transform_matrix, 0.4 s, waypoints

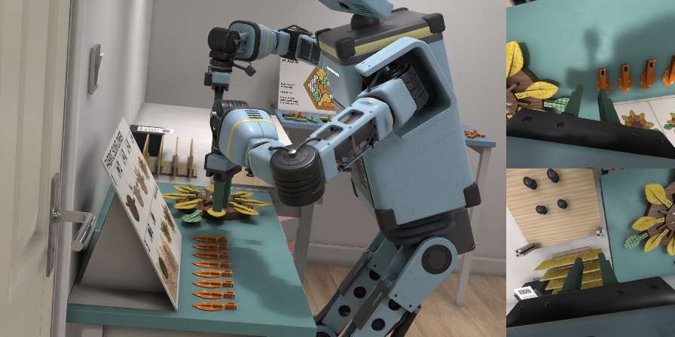R 404 -355 202, 0 0 -100, 1 100 0, 28. L 398 165 78, 1 0 -100, 39 92 0, 29. Base. Camera 513 1969 587, -10 -97 -22, -99 7 11
right matrix: -1.000 0.005 -0.002 0.404 0.005 1.000 0.000 -0.355 0.002 0.000 -1.000 0.202; gripper: 0.028
left matrix: -0.919 0.394 0.005 0.398 0.394 0.919 -0.004 0.165 -0.006 -0.002 -1.000 0.078; gripper: 0.029
base: 0.000 0.000 0.000

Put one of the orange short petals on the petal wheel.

left matrix: -1.000 0.024 0.005 0.411 0.024 1.000 -0.002 0.195 -0.005 -0.002 -1.000 0.050
